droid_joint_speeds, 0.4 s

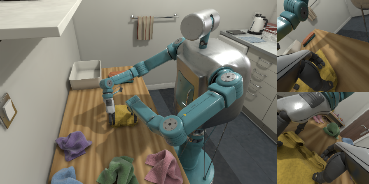R joints 64 13 -53 60 77 -72 -57, 561 -46 38, -1 -2 -100, 5 100 -2, 52, tips 15 13 125, 21 80 125, 4 81 126. L joints 74 21 -89 93 84 -48 -28, 425 -38 37, -1 -2 -100, 5 100 -2, 53, tips 15 -13 124, 21 -80 125, 4 -80 125. Torso joints 276. Base. Camera 569 750 772, -17 -81 -56, -98 21 0

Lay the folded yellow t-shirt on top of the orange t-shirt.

[0.03, -0.16, -0.02, -0.13, -0.04, 0.07, 0.02, 0.45, 0.000, 0.000, 0.000, 0.000, 0.000, 0.000, 0.000, 0.000, 0.000, 0.03, 0.18, -0.03, 0.10, 0.07, 0.01, -0.09, 0.45, 0.000, 0.000, 0.000, 0.000, 0.000, 0.000, 0.000, 0.000, 0.000, -0.001, 0.000, 0.000, 0.000]
